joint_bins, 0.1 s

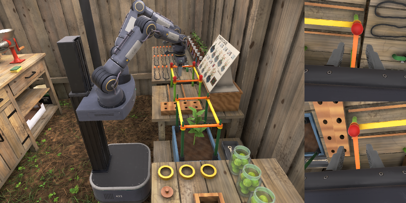R joints -42 61 -6 67 -11 66 44, 481 132 987, 0 0 -100, -1 100 0, 45. L joints 22 29 4 89 -25 58 -5, 477 391 985, 0 0 -100, -2 100 0, 45. Torso joints 568. Base. Camera 344 -1137 1561, -4 85 -53, 100 1 -6

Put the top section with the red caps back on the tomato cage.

129 131 128 130 128 123 128 104 129 132 127 129 127 123 129 104 128 128 128 128
